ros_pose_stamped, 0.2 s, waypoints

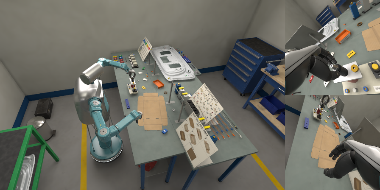R 412 -335 248, 0 0 -100, 62 78 0, 40, tips 15 19 124, 24 74 125, 7 74 125. L 503 405 199, 0 0 -100, -94 -35 0, 25, tips 15 -27 124, 24 -66 125, 6 -67 125. Base. Camera 213 -1251 1466, 18 70 -69, 97 -25 0
right_pose: {position: {x: 0.4124, y: -0.3350, z: 0.2477}, orientation: {x: -0.331, y: -0.944, z: 0.001, w: 0.001}}
right_gripper: {position: 0.0399}
right_thumb: {thumb_x: 0.0145, thumb_y: 0.0191, thumb_z: 0.1242}
right_index: {index_x: 0.0239, index_y: 0.0741, index_z: 0.1253}
right_middle: {middle_x: 0.0067, middle_y: 0.0739, middle_z: 0.1248}
left_pose: {position: {x: 0.5035, y: 0.4049, z: 0.1990}, orientation: {x: 0.821, y: -0.570, z: 0.000, w: 0.002}}
left_gripper: {position: 0.0247}
left_thumb: {thumb_x: 0.0151, thumb_y: -0.0269, thumb_z: 0.1242}
left_index: {index_x: 0.0237, index_y: -0.0661, index_z: 0.1249}
left_middle: {middle_x: 0.0060, middle_y: -0.0671, middle_z: 0.1255}
base: {forward: 0.0000, left: 0.0000, turn_left: 0.000}

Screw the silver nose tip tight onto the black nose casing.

right_pose: {position: {x: 0.4127, y: -0.3351, z: 0.2475}, orientation: {x: -0.331, y: -0.944, z: 0.001, w: 0.001}}
right_gripper: {position: 0.0400}
right_thumb: {thumb_x: 0.0147, thumb_y: 0.0196, thumb_z: 0.1242}
right_index: {index_x: 0.0239, index_y: 0.0737, index_z: 0.1253}
right_middle: {middle_x: 0.0067, middle_y: 0.0736, middle_z: 0.1248}
left_pose: {position: {x: 0.5045, y: 0.4046, z: 0.1990}, orientation: {x: 0.932, y: -0.363, z: 0.000, w: 0.002}}
left_gripper: {position: 0.0244}
left_thumb: {thumb_x: 0.0151, thumb_y: -0.0271, thumb_z: 0.1242}
left_index: {index_x: 0.0237, index_y: -0.0662, index_z: 0.1249}
